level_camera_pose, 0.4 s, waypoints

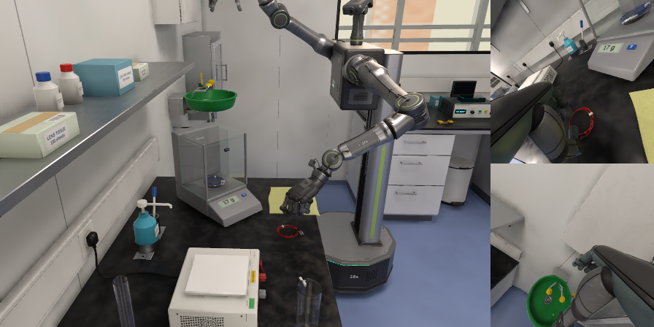R -95 -6 1963, 0 100 0, -100 0 6, 114, tips 18 -13 147, 25 124 148, 5 125 149, -15 125 145, -33 123 122. L 175 705 1173, -9 100 -5, 89 10 44, 12, tips 21 -34 127, 21 -76 129, 7 -52 88, -12 -48 78, -25 -47 71. Camera 761, 0 39 92, 100 1 0
R476498741500600500400500506114t500500500i500500500m500500500r500500500l500500500 L544676543491600495589510544012t500500500i500500500m500500500r500500500l500500500

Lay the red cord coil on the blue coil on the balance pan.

L547684542489599495589512544015t500502501i499498501m500501500r500500501l500500501
